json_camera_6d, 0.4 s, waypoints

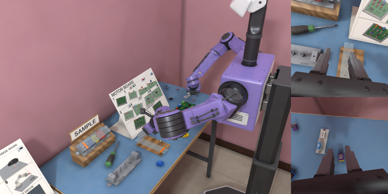R 347 -21 1842, 20 42 89, 95 12 -28, 28. L -13 191 1371, -49 49 72, 57 -44 69, 45. Base. Camera 987, -4 -86 -51
{"right": {"position": [0.347, -0.021, 1.842], "rotation": [0.221, -0.900, 0.375, 0.954, 0.119, -0.276], "gripper": 0.028}, "left": {"position": [-0.013, 0.191, 1.371], "rotation": [-0.661, -0.748, 0.064, 0.568, -0.442, 0.694], "gripper": 0.045}, "base": [0.000, 0.000, 0.000]}

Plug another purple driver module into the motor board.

{"right": {"position": [0.346, -0.009, 1.849], "rotation": [0.224, -0.900, 0.375, 0.953, 0.121, -0.279], "gripper": 0.025}, "left": {"position": [-0.013, 0.191, 1.371], "rotation": [-0.661, -0.748, 0.064, 0.568, -0.442, 0.694], "gripper": 0.045}, "base": [0.000, 0.000, 0.000]}
